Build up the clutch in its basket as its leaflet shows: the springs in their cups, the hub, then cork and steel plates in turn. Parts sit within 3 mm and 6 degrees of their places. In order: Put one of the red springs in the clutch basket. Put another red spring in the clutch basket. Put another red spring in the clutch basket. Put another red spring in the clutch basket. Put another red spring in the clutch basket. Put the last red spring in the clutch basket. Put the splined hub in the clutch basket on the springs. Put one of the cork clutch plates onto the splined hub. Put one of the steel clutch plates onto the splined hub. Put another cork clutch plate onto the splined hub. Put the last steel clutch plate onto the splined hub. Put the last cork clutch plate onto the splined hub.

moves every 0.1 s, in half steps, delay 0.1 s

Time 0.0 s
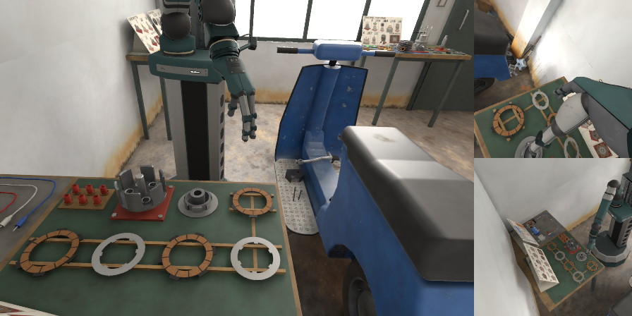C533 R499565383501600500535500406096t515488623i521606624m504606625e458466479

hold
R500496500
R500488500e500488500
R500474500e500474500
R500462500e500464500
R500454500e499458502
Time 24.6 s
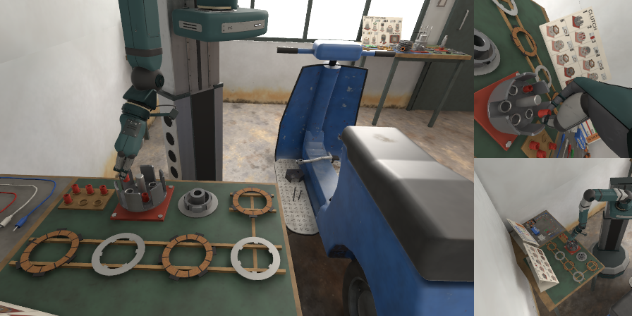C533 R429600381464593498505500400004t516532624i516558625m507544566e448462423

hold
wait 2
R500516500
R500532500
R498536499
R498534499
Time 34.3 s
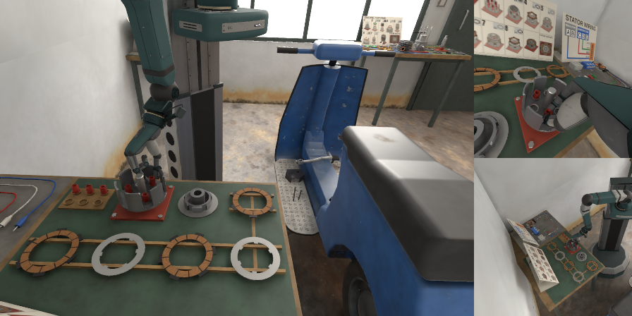C533 R441610389525592470421501438004t516532624i516559626m507545566e446475420

R500500500
hold
Rt500503499i500496499
Rt500501500i500499500
Rt500499500i500501500
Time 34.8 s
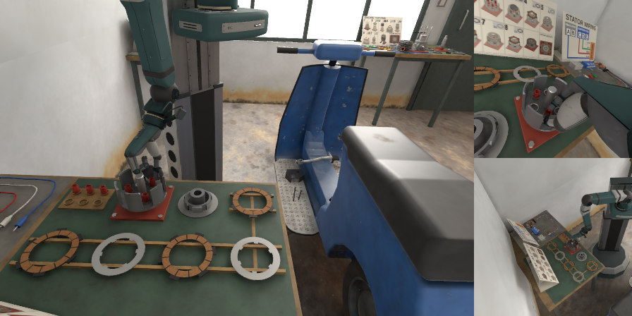C533 R441610389525592470421501438005t516532624i516559626m507545566e446475420

Rt500497500i500503500
Rt500496500i499504500
hold
Ri500502500
R502496501t501497500
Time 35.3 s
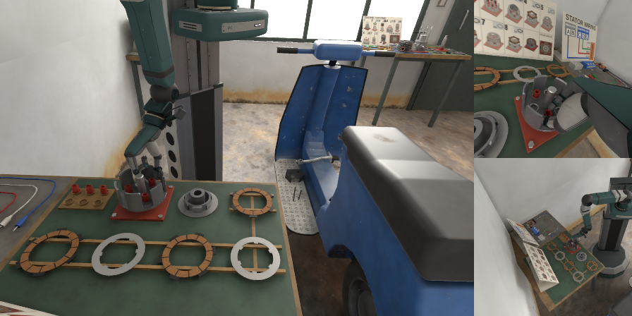C533 R441610389525592470421501438009t515530624i515563626m507545566e446475420

R502480501
R500460500
R500436500t502497501
R500424500t502497501
R500432500t501499501i500502500m500500501
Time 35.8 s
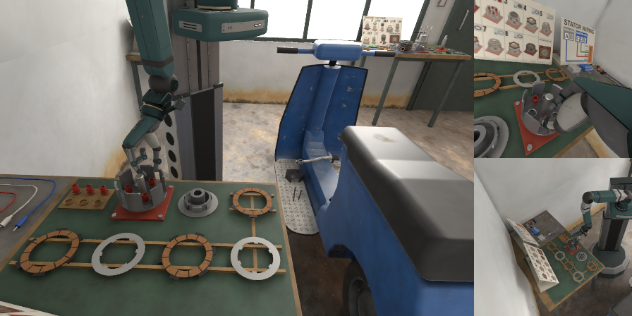C533 R441599389525592470421501438012t516527624i516564626m507545566e447462424

R501452498t499502500m500498504
R501476498m500499504
hold
Rm500500502
Rm499500502
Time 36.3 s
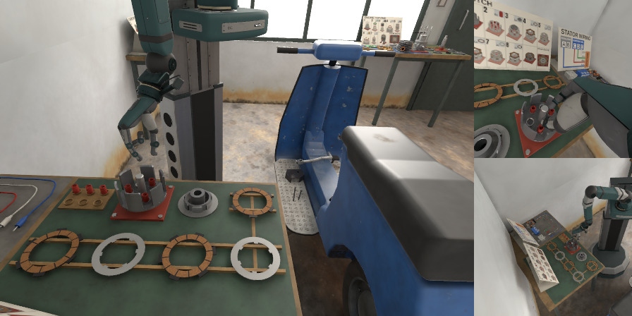C533 R441591389525592470421501438011t516528624i516566626m507543570e449455426

Rm499500502
Rm500500502 B500500506
Rm500500502 B500500517
Rm500500502 B500500530
R503498500 B500500542
B500500552
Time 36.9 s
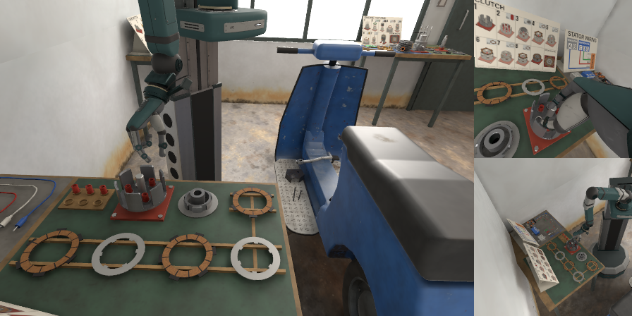C533 R451591387528592472427501432011t516528624i516566626m506543573e456455425

B500500560
B500500567
B500500572
B501500575
R502500501 B501500575
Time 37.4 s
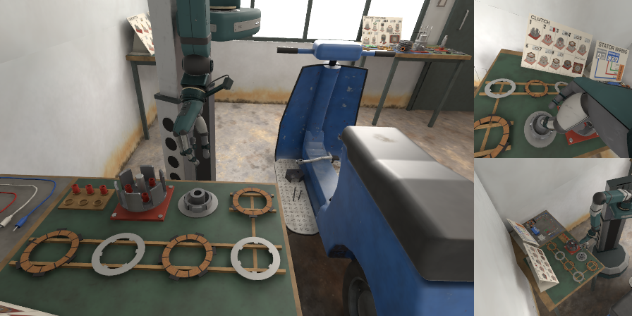C533 R482591386534592480447501415011t516528624i516566626m506543574e477455424

B500500574
B500500571
B500500565
B500500558
B501500549
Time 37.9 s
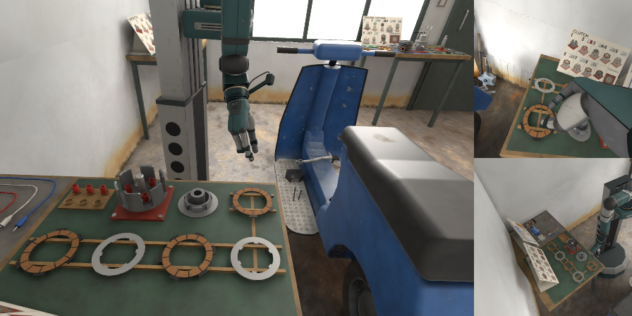C533 R513591394538592490471501404011t516528624i516566626m506543574e498455429

R498500499 B501500539
B500500527
B500500515
R498500499 B498500504
B490500500
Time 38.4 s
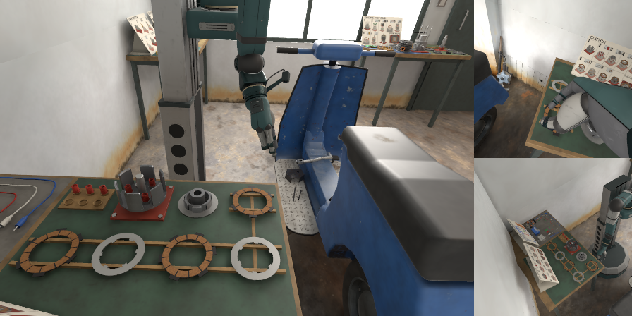C533 R523591399539592493479501402011t516528624i516566626m506543574e505455432

B479500499
B467500497
B456500496
B448500497
B442500498
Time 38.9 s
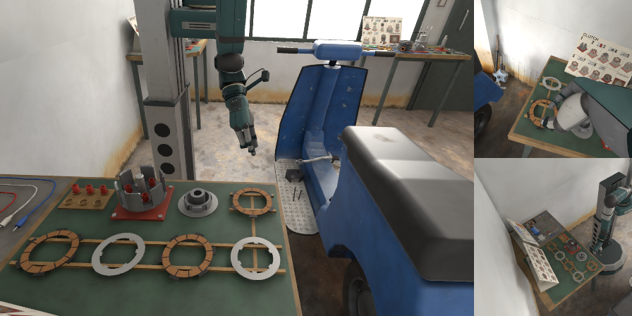C533 R503591400539592493479501402011t516528624i516566626m506543574e485455434

B437500499
B436500499
B437500499
B441500499
B446500500
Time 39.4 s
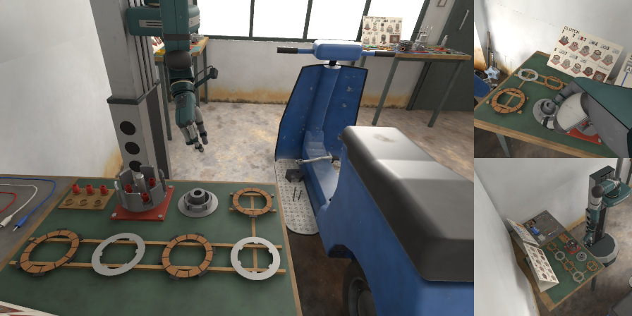C533 R469591403539592493479501402011t516528624i516566626m506543574e451455436

B454500500
B464500500
B474500500
B486500500
hold
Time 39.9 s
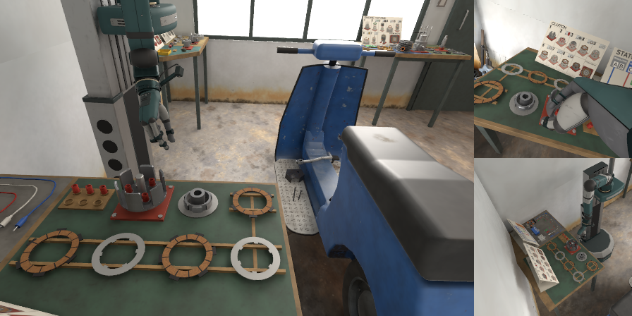C533 R450591404539592493479501402011t516528624i516566626m506543574e433455438

hold
hold
hold
hold
hold
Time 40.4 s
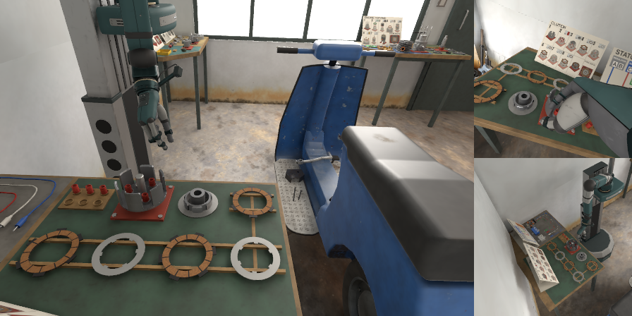C533 R451591404539592493479501402011t516528624i516566626m506543574e433455438

hold
hold
hold
R491500496498496506500t499498500i499502500
R480502490496492512500
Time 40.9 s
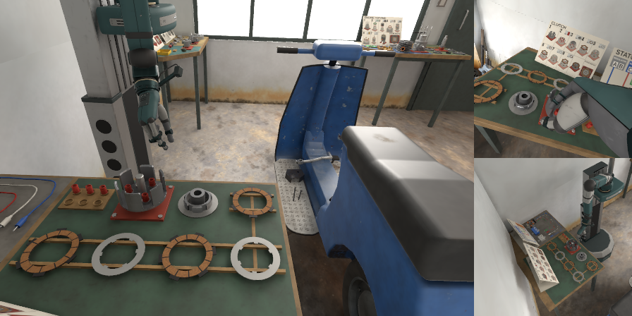C533 R450591404537593493480500402011t515528624i515566626m506543574e433455437

R468502483493486520500t500498500
R459504479491480526500
R453504477490478530500
R447504477490476533500
R446506479490476533500
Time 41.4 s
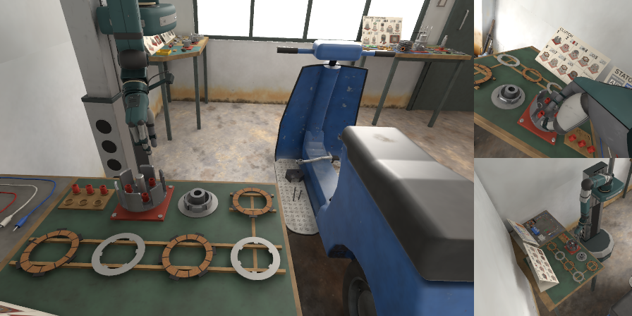C533 R438592398515598490500490401014t515526624i515567626m506543574e426456436

R445506480492476534500m500500501
R443506482492476534500
R442506484492478534500
R441506485495478534500
R441506488495478536500
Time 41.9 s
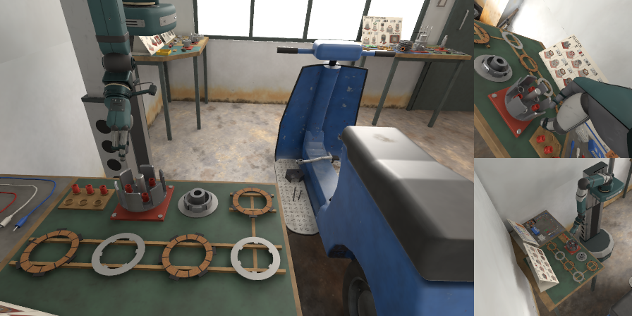C533 R424594393489598483524486404014t515526624i515568626m506543575e419457434

R440506490495476536500
R439508491495478536500
R438510493496478535500
R441518495498480536500
R451542498498484529500
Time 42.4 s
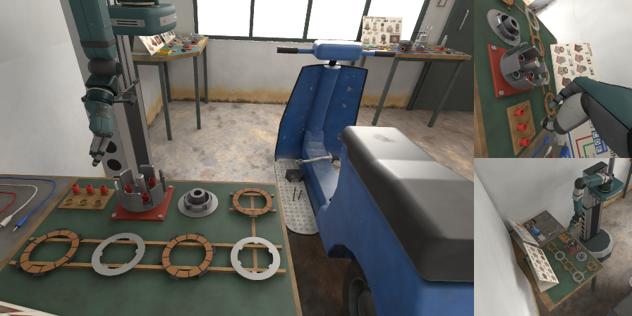C533 R405596390459587473549496413014t515526624i515568626m506543575e409462432

R467564500498490519500
R484560501500494510500
R494542501
R499522502
hold
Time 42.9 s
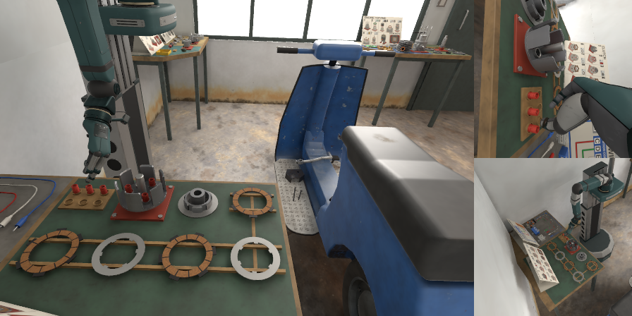C533 R400609390453583471554501416014t515526624i515568626m506543575e406475428

hold
hold
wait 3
R496516495500502500500
R493532490
R494536491
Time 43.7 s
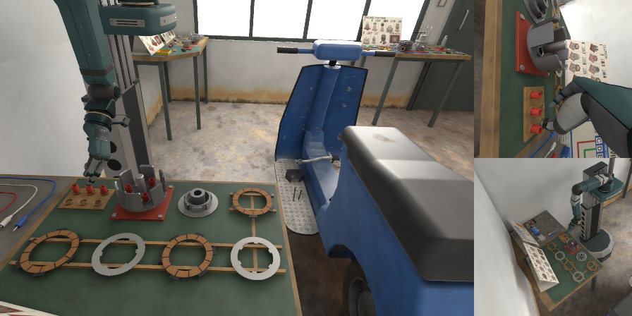C533 R399613389453583471553501415014t515526624i515568626m506543575e406478427

R498532496t500505500i501493500
R502520501
R502506501t500505500i501493500
Rt500504500i500495499
Rt500504500
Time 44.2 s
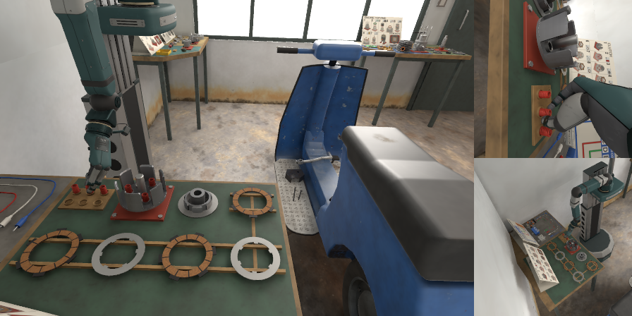C533 R399617388453583471553501415005t516531624i516560626m506543575e406483427

Rt500501499i500497499
Rt500505498i501493498m500500498
Rt501510497i502488497m500500497
Rt501512497i502488496m500500497
R500496500t501511497m500500497
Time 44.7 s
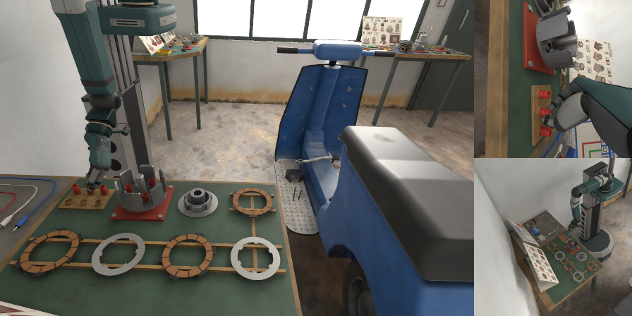C533 R399617388453583471553501415003t516532624i516558625m506543572e406483427

R500484500t500509498i501491497m500500497
R500466500t500507498i501493498m500500497
R500440500m500500497
R503420500t500506498i501494498m500500497
R518418489501496498500m500500497
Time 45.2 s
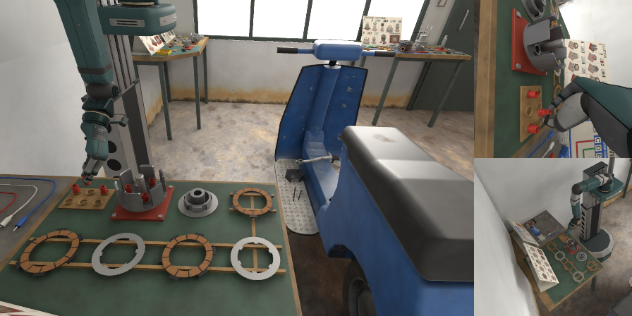C533 R399605388453583471553500415003t515532624i516558626m506543568e406470429

R538428476500492500500i501494498m500500497
R561458466500486500500t501505499i501495499m500501498
R580486460500482500500
R590498461500480500500
R592500465500480500500m500500501
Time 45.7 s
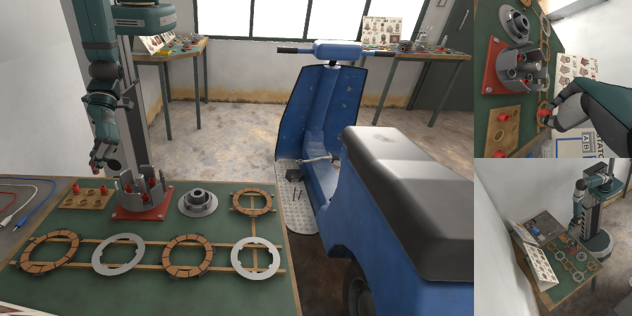C533 R414595380457583465563500422004t515532624i516558626m506544565e414461432

R589506472500482500500
R580512478500484500500
R551522486
R521528496
R507518500
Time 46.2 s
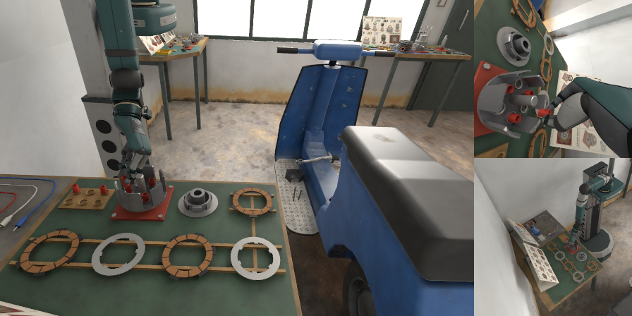C533 R433599374462583460572501431004t515532624i516558626m506544566e426467431

hold
R502500501500500500500
R502500501
hold
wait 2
R500516500
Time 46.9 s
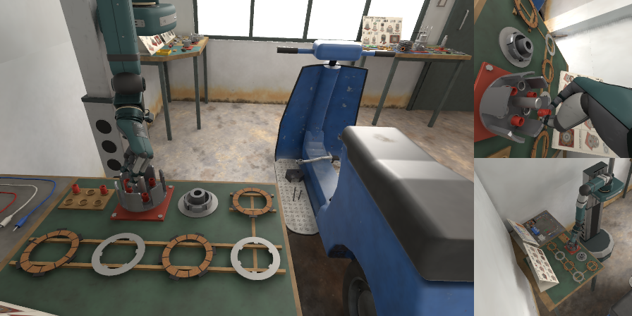C533 R433600374462584460573501431004t515532624i516558626m506544566e427468431

R502530501
R503536500
R503534500
R502530501
R502522501
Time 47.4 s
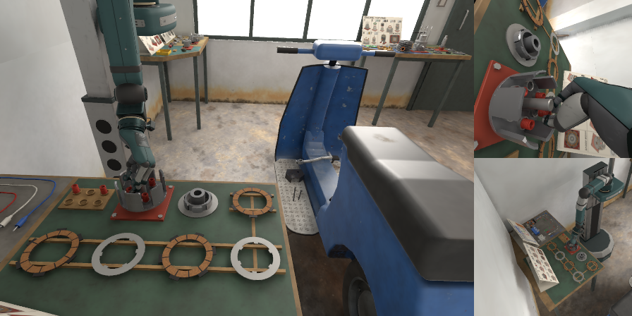C533 R434608374462584460573501431004t515532624i516558626m506544566e427476429

R500510500
hold
hold
hold
Rt500503499i500497499
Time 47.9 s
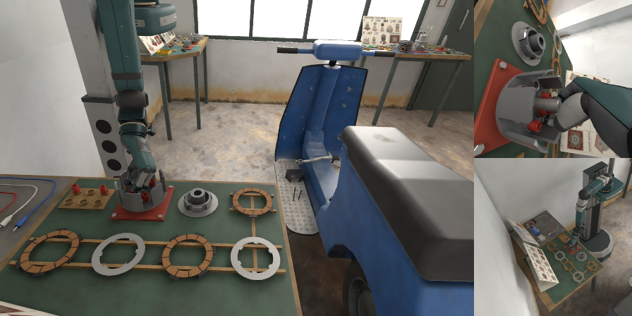C533 R433610374462584460573501431004t516532624i516558626m506544566e427477429

Rt499500500i500499500
Rt500498500i500502500
Rt500496500i500504500
Rt500495500i499505500
Rt500497500i499506500m500500501
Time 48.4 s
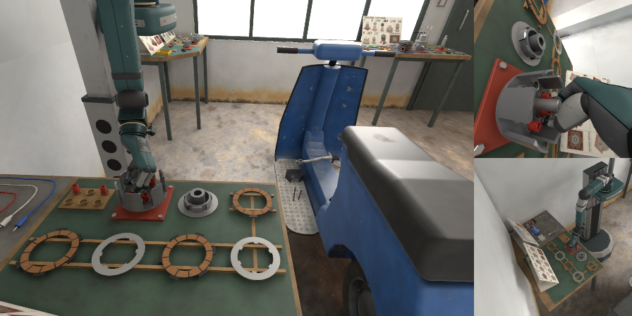C533 R433610374462584460573501431007t515530624i516560626m507544566e427477429

Rt500501500m500500502
R500498500t500502500i500502499m500501504
R500482500m500501504
R499462502500502497500t500498500i500502500m500500502
R486446505502512491500m500500502
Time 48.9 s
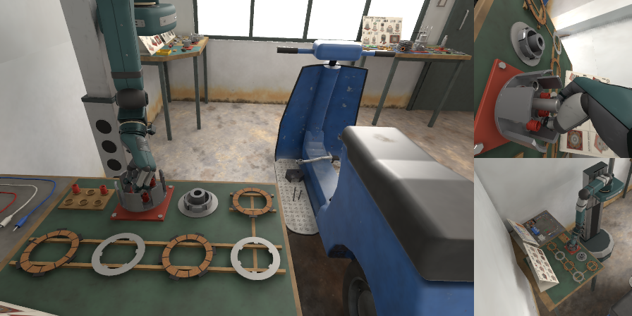C533 R433609374462584460573501431012t515529624i515566625m507545569e427476429

R471444508506524482500m500500502
R456462515511536473500
R445484519513546467500m500500502
R441496521511550463500
R442500524509552464500
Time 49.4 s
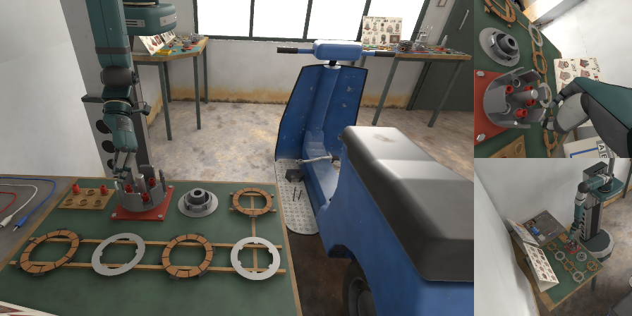C533 R424598378473594477547492412015t515526624i515567626m507545572e418463432

R441498525509552464500m500499501
R442498526507552465500
R444502528507554465500
R447508530505552466500m499500501
R454530528505546471500
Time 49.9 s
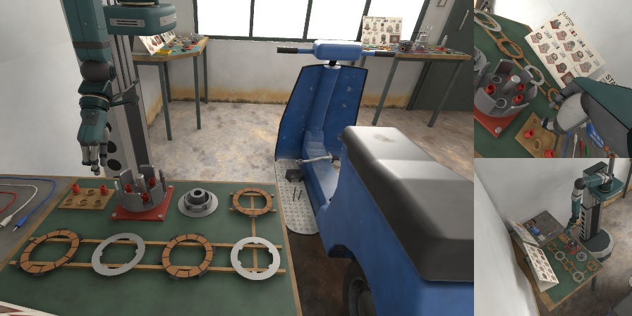C533 R410598386500600492495492400014t515526624i515567626m507544574e407461432

R463550522504536478500m500500501
R479552511501520488500
R490542503
R496524502
hold
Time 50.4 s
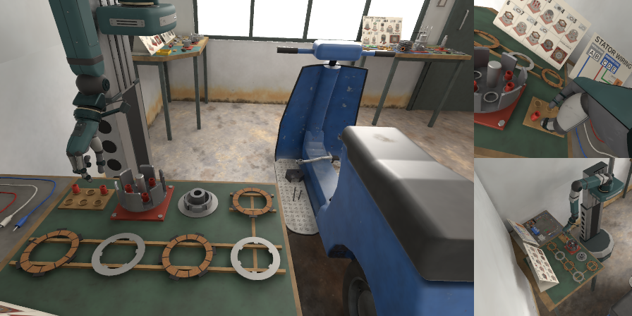C533 R404610390512599492472496404014t515526624i515567626m507544574e403472429

hold
hold
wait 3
R513512492500498500500
R524526485500494500500
R518532489
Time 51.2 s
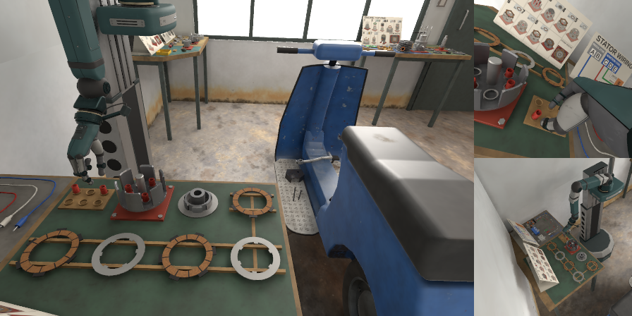C533 R406612389512599493474496404014t515526624i515567626m507544574e405474428

R508532496t500505500i500494500
R501518498
Ri500494500
R502500501t500504500i500495500
Rt500504500
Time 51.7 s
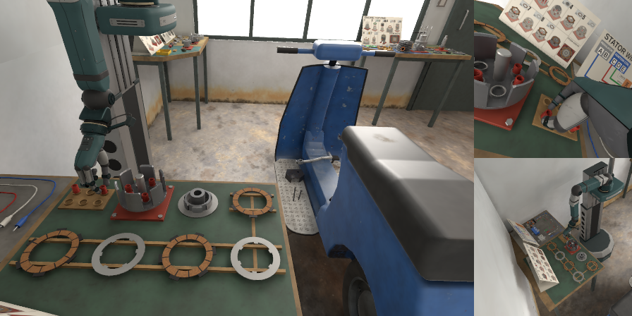C533 R407617388512599493475496403007t515531624i515561626m507544574e405479427

R500500500t500504500
Rt500503499i501494498m500500499
Rt501507497i502489496m500500497
Rt501508497i502489496
R500498500m500500497
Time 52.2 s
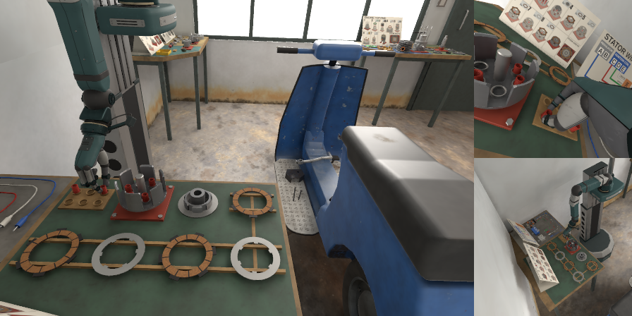C533 R408617388512599493475496403004t515532624i516558625m507544573e405479427

R500482500t500508498i501493498m500500497
R500462500t501507498i501494498m500500497
R500438500t501506498i501495498m500500497
R506420499500498500500m500500497
R526418492500494500500t500505499i500495499m500500497
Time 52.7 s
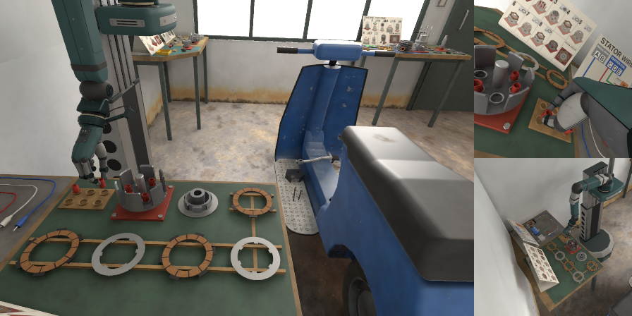C533 R407609388512599492475496403004t516532624i516558625m507544569e405471429

R549430485500488500500m500500497
R573460477500484500500
R592486475501480498500
R600498478501478498500
R602500482500478500500i501496499
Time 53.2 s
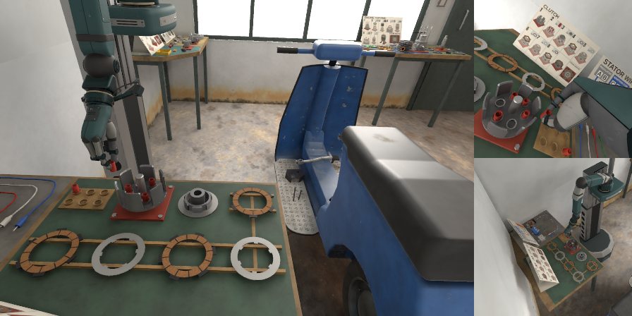C533 R425595383513599494489496401004t516532624i516558626m507544565e418458434

R598504489500480500500m500500501
R588512494500482500500
R555522497
R521528499500496500500
R506520502
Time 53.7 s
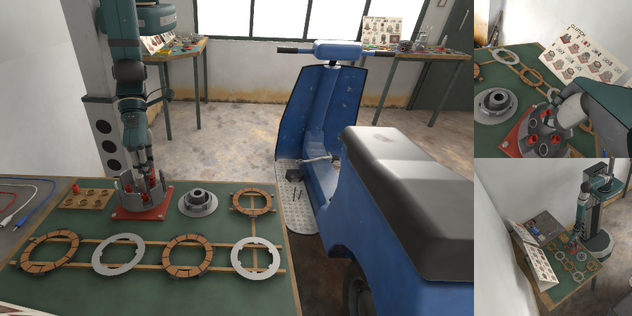C533 R445598380513599497504496400004t516532624i516559626m507544566e429463433

R503506500
hold
hold
hold
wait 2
R499516502
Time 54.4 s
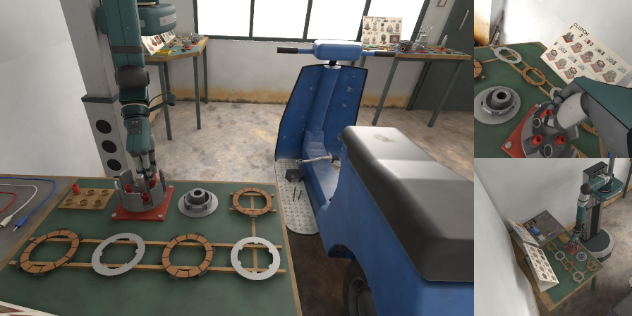C533 R446600380513599497504496400004t516532624i516559626m507544566e429464433

R499532502
R499536502
R500534500
R500528500
R500520500
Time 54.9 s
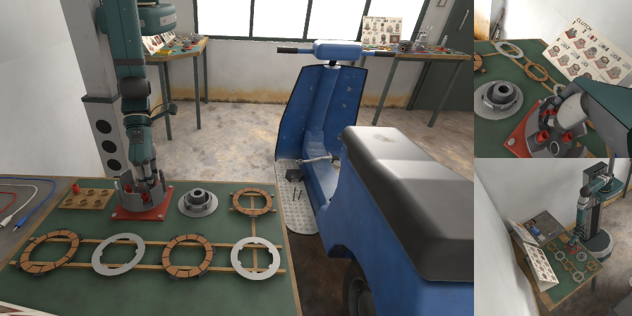C533 R445608381513599497504496400004t516532624i516559626m507544566e429472430

R499512502
hold
hold
hold
Rt500502499i500498499
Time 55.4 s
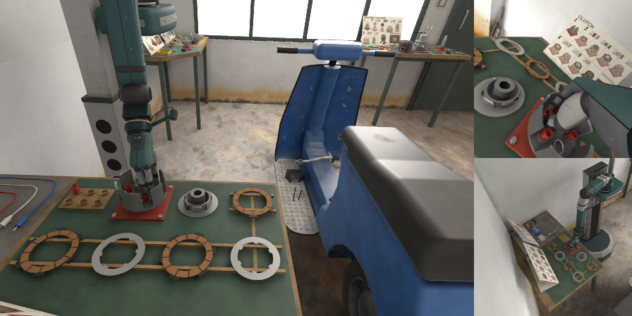C533 R445610381513599497504496400004t516532624i516559626m507544566e429474430

Rt500499500i500499500
Rt500498500i500502500
Rt500496500i500504500
Rt500496500i500505500
Rt500498500i499506500m500500502
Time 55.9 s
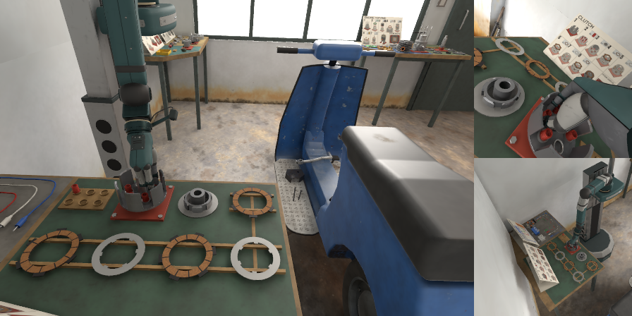C533 R445610381513599497504496400009t515529624i516561626m507544566e429474430

R500496500t500501500i499503500m500501503
R500482500498502499500t500501500m500501504
R497464500498500499500t500498500i500502499
R484448501496496505500
R469442501494492511500m499500502
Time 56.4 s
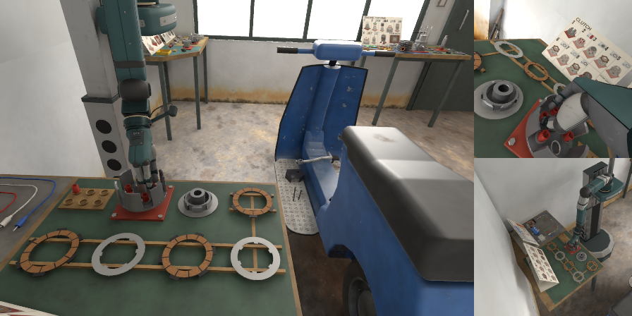C533 R445605381513599495504495400013t515528624i515566625m507545570e428467432

R445462503490486520500
R425488506485482526500
R418500508484480531500m500500501
R419502511485480534500
R418502516486482535500m500499501
